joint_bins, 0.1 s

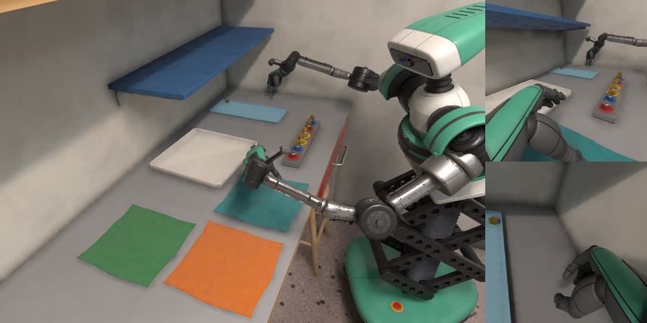R joints 48 67 -9 60 44 -65 47, 555 -715 56, 21 10 -97, 43 -90 0, 15, tips 15 26 124, 16 68 125, 6 43 74, -10 40 67, -21 39 59. L joints 65 17 -23 68 96 -88 -27, 581 34 115, -40 -54 -74, -45 82 -35, 96, tips 15 12 123, 21 -106 124, 4 -106 125, -12 -107 122, -28 -104 102. Torso joints 151. Base. Camera 603 969 760, 6 -83 -56, -100 -4 -5

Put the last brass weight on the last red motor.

137 125 125 119 123 129 126 41 128 128 128 128 128 128 128 128 128 128 128 128 128 128 128 128 128 128 128 128 128 128 255 128 128 128 128 128 128 128 128 128 128 128 128 128 128 128 128 128 128 128
